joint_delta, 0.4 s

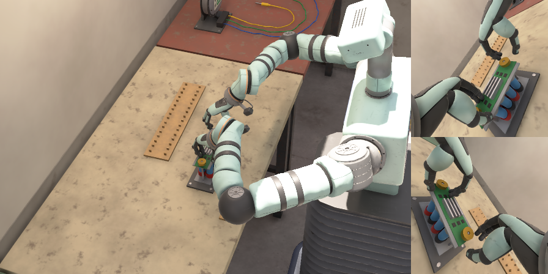R joints 71 37 -58 109 73 -101 93, 506 -22 105, 0 0 -100, 96 29 0, 29, tips 13 19 104, 18 61 105, 4 60 105. L joints 80 60 -74 118 74 -75 85, 498 110 105, 0 0 -100, -93 36 0, 29, tips 13 -19 104, 17 -60 105, 4 -61 106. Torso joints 246. Base. Camera 71 1237 1422, 25 -65 -71, -95 -31 -5

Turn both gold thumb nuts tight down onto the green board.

R531426484424487497505499t500501500i500499500m500501500 L488522508436518564396499t499499500i501501499m500501499 B499500499
